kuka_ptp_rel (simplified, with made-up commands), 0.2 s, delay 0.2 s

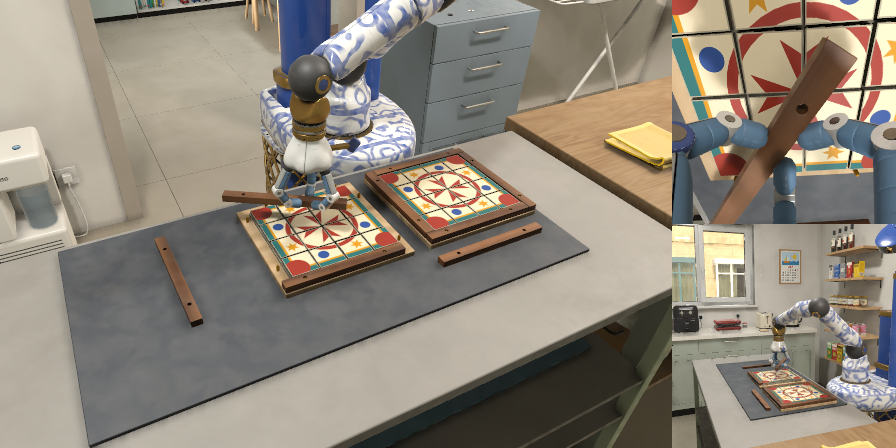R joints -21 48 -80 111 51 66 -45, 400 -255 76, 1 -5 -100, 83 -55 3, 24, tips 0 -22 132, 17 10 132, -17 10 132. Torso joints 520. Base. Camera 1179 -601 680, -70 37 -61, 46 89 1

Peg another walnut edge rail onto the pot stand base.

PTP_REL {A1 -7.55, A2 -4.75, A3 -3.72, A4 7.67, A5 -3.48, A6 -4.79, A7 -9.44}
GRIP(9.7)
SET_torso({t1 -1.0})
